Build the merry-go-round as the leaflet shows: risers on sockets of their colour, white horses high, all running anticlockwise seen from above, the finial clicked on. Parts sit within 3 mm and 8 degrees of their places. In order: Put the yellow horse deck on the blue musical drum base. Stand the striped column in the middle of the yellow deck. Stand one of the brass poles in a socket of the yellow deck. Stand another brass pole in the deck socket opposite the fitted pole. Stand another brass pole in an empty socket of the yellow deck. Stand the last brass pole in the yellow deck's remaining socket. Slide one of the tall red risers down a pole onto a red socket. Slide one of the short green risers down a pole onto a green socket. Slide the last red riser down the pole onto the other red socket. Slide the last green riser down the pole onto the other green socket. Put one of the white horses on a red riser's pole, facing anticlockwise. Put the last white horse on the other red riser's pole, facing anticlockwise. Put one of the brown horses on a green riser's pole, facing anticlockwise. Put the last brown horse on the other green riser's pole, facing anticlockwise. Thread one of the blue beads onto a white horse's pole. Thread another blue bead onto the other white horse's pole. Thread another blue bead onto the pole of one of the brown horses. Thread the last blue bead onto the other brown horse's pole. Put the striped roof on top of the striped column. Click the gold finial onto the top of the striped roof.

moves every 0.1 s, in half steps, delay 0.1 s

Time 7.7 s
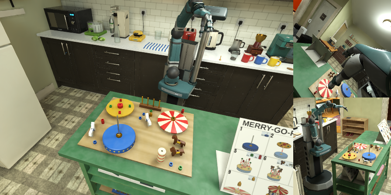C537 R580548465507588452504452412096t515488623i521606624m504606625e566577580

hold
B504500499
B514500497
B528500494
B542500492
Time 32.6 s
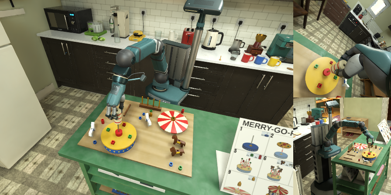C537 R473615369502600503458503409026t515524624i521564625m503566625e516575475

R499560502
R501556503
R502544501
R500530500
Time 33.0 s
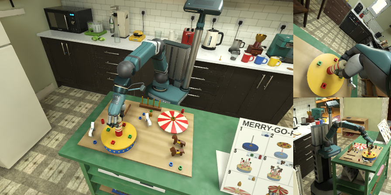C537 R473627369502600503458503409026t515524624i521564625m503566625e517575476

R499516502
hold
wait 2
Rt500508498i500494498m501497499
Rt500501500i500499500m500499500
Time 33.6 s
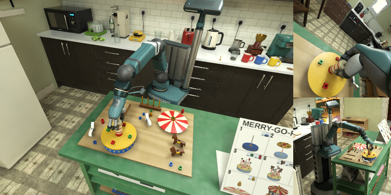C537 R473630369502600503458503409026t515524624i521564625m503566625e517575476

Rt500498500i500502500m500502500
Rt500496500i500504500m500504500
Rt500490500i500513500m500511500
Ri500514500m500511500
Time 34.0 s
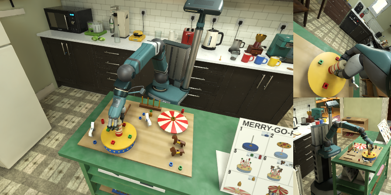C537 R473630369502600503458503409031t515522624i521567626m504568625e517575476

Rt500495500i500509500m500507500
Ri500502500
Rt500501500
hold
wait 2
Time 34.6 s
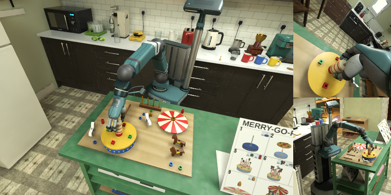C537 R473630369502600503458503409049t515515624i521579626m504578625e517575476

R500498500
R500490500e500492500
R500480500e500480500
R500468500e500466500
R500460500e500458500
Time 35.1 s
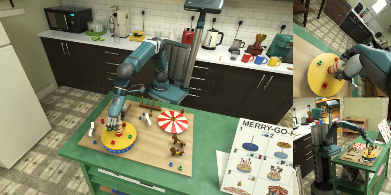C537 R473627369502600503458503409049t515515624i521579626m504578625e517573476

R500450500e500454500
R500442500e500454500
R500444500e500454500
R500450500e500454500
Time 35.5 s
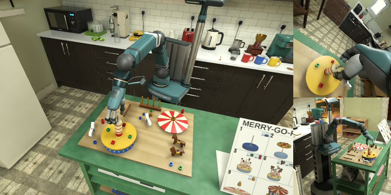C537 R473616369502600503458503409048t515515624i521579626m504578625e517564476

R500456500e500454500
R500456500e500454500
R500454500e500454500
R500454500e500454500
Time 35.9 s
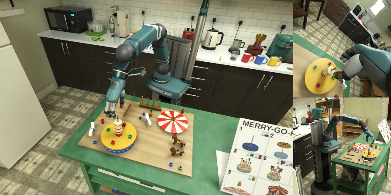C537 R473607369502600503458503409048t515515624i521579626m504578625e517555476

R500452500e500454500
R500456500e500454500
R500456500e500454500
R500456500e500454500
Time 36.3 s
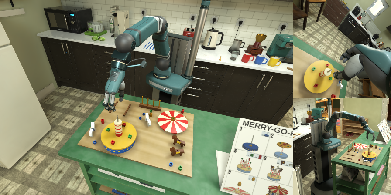C537 R473598369502600503458503409048t515515624i521579626m504578625e517545476

R500452500e500454500
R499454502e500454500
R499456502e500454500
R500456500e500454500
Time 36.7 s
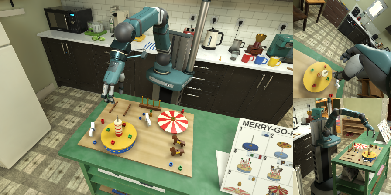C537 R473588369502600503458503409048t515515624i521579626m504578625e517536476

R500452500e500454500
R500454500e500456500
R500458500e500456500
R500464500e500456500
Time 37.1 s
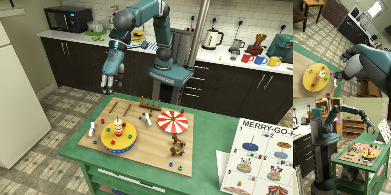C537 R473579369502600503458503409048t515515624i521579626m504578625e517526476

R500474500e500462500
R500486500e500478500
hold
hold
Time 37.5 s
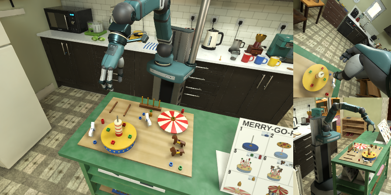C537 R473574369502600503458503409048t515515624i521579626m504578625e517519476

hold
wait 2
R500496500
R500490500e500490500
R500480500e500480500
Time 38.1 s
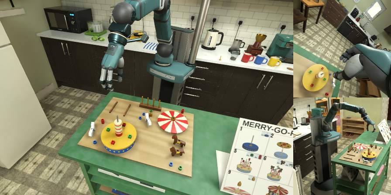C537 R473574369502600503458503409048t515515624i521579626m504578625e517519476

R499468502e500468500
R499460502e500462500
R500450500e500456500
R500444500e500456500
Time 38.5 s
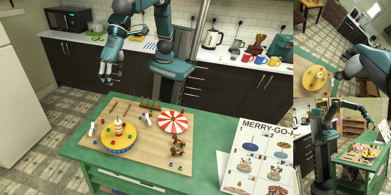C537 R473567369502600503458503409048t515515624i521579626m504578625e517513476

R500448500e500456500
R500456500e500456500
R500458500e500456500
R500456500e500456500
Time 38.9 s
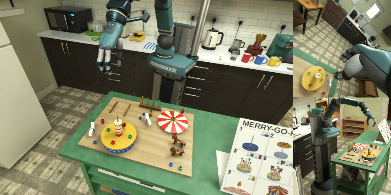C537 R473557369502600503458503409048t515515624i521579626m504578625e517504476

R500454500e500456500
R500456500e500456500
R500456500e500456500
R500458500e500456500
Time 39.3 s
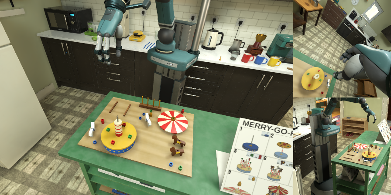C537 R473548369502600503458503409048t515515624i521579626m504578625e517495476

R500456500e500456500
R499454502e500456500
R499456502e500456500
R500458500e500456500
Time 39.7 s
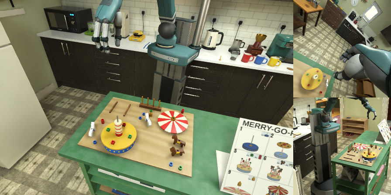C537 R473539369502600503458503409048t515515624i521579626m504578625e517486476

R500456500e500456500
R500456500e500456500
R500456500e500456500
R500456500e500456500
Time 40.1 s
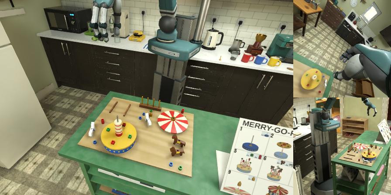C537 R473530369502600503458503409048t515515624i521579626m504578625e517477476

R500456500e500456500
R500458500e500456500
R500466500e500456500
R499476502e500464500
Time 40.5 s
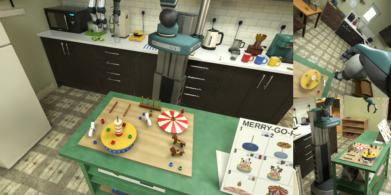C537 R473521369502600503458503409048t515515624i521579626m504578625e517468476

R499488502e500480500
R500496500
hold
hold
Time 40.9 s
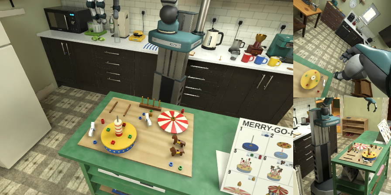C537 R473519369502600503458503409048t515515624i521579626m504578625e517463476

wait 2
Rt500497501i499505501m501494498
Rt500488501i497514501m501482487
Rt500479500i495520499m501470469
Rt500477498i495519498m502473455
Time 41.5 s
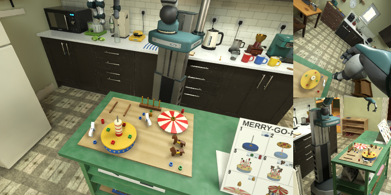C537 R473519369502600503458503409054t515508625i519588627m505565617e517464476

Ri497514497m501485464
hold
hold
Rm500500498
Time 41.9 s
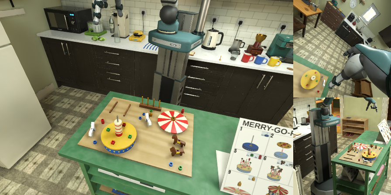C537 R473519369502600503458503409071t515489623i516606624m506544576e517463476

R504506505t500510501i499494502
R514534522t500511501i499488502
R523564540499498502500t501514500i500488501
R530582552498496503500t500512500i500489500
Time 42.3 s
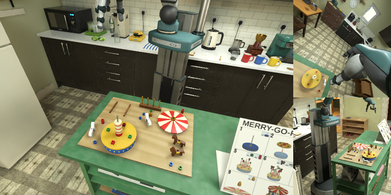C537 R474524372502600503458503409057t515498624i515597626m506544574e518462478

R533588554498496503500t500513500i500490499
R536590554499496502500t500514500i500489500
R536592554499496502500t500513500i500488500
R533592554499496502500t500511500i500487500
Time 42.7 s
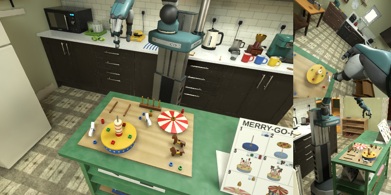C537 R481542383500600501461501408035t515514624i515583625m506544574e522458486

R533592554499496502500t500509500i500488500
R533590554499496502500t500508500i500488500
R533590554499496502500t500509500i500490500
R532592556497498501500t500503500i500494500
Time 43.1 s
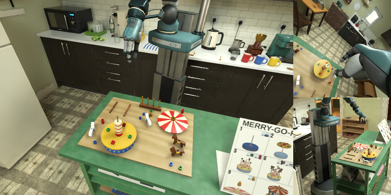C537 R488560394498600500464499407016t515525624i515569626m506544574e523457488

R532592556497498501500t500503500i500496500
R532592556498496503500t500502499i500497499
R530592555t501507498i501492498m500500498
R529592556499496502500t500502499i500496499m500499500
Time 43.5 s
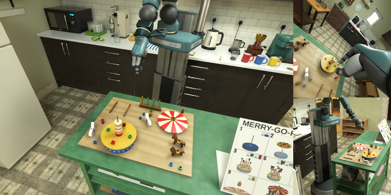C537 R494579405496600498466496406009t515529624i515563625m506544574e523458486

R529592556499496502500t500506498i501493498m500500498
R529592556498496503500t501510498i502490497m500500497
R529590556t501510497m500500497
R529590556499496502500t500494502i499508502m500500502
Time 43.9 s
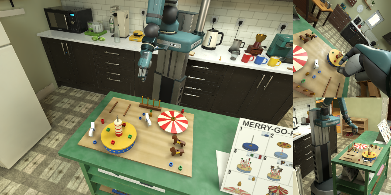C537 R500598417495600496468495405000t516538622i517553622m506544571e520463476

R529592556499496502500t499491503i498512503m500500502
R529594556498496503500m500500502
R525594551i499504501m500500501
R519594540497498501500
